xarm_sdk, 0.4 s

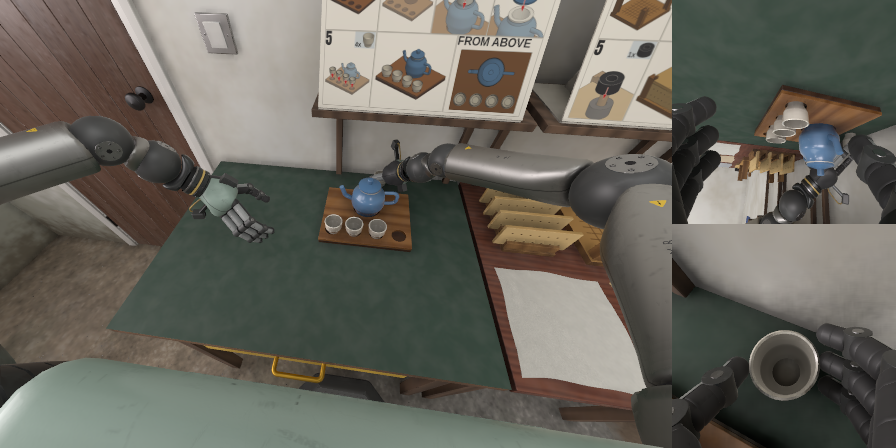R 805 -65 821, 64 34 -69, 46 -89 0, 52, tips 0 -36 145, 23 33 147, 0 34 147, -23 34 147. L 497 241 923, 18 -63 -75, 96 27 1, 100, tips 0 60 145, 23 -58 147, 0 -58 146, -23 -58 146. Base. Camera 130 11 1380, 62 8 -78, 13 -99 0
right.set_servo_cartesian([804.9, -64.9, 821.1, -180.0, -46.2, 27.7])
right.set_gripper_position(351)
right.move_thumb(0.0, -35.8, 144.8)
right.move_index(23.0, 32.9, 146.7)
right.move_middle(0.0, 33.9, 146.7)
right.move_ring(-23.0, 33.7, 146.8)
left.set_servo_cartesian([496.9, 240.8, 922.9, 179.6, 41.1, 105.1])
left.set_gripper_position(671)
left.move_thumb(0.0, 59.6, 145.0)
left.move_index(23.0, -57.8, 146.6)
left.move_middle(0.0, -57.7, 146.5)
left.move_ring(-23.0, -57.8, 146.3)
base.move(0.0, 0.0, 0.0)

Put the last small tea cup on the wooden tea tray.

right.set_servo_cartesian([804.9, -64.8, 821.0, -180.0, -46.2, 27.7])
right.set_gripper_position(219)
right.move_thumb(0.0, -31.5, 144.8)
right.move_index(23.0, 29.5, 146.7)
right.move_middle(0.0, 30.4, 146.8)
right.move_ring(-23.0, 30.2, 146.9)
left.set_servo_cartesian([497.0, 240.8, 922.9, 179.5, 41.1, 105.1])
left.set_gripper_position(674)
left.move_thumb(0.0, 60.0, 144.9)
left.move_index(23.0, -57.6, 146.5)
left.move_middle(0.0, -57.5, 146.4)
left.move_ring(-23.0, -57.5, 146.2)
base.move(-0.1, 0.0, 0.0)
